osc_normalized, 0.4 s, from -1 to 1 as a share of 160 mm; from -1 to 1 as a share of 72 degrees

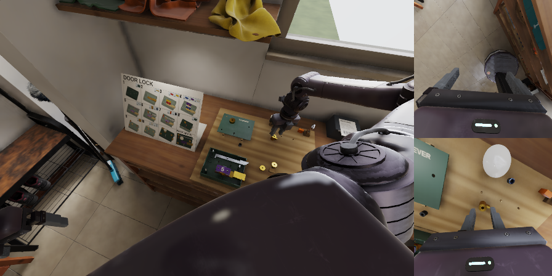R 336 -569 74, 0 1 -100, -36 -93 0, 33. L 333 309 265, 0 0 -100, 0 -100 0, 110. Base. Head -30 56. Camera 115 -38 697, 49 -28 -83, -50 -86 0

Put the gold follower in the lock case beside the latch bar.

[-0.001, -0.005, -0.006, -0.001, -0.007, -0.010, 0.39, -0.001, 0.002, 0.000, 0.000, 0.000, 0.000, -1.00, 0.000, 0.000, 0.000, 0.000, 0.000]
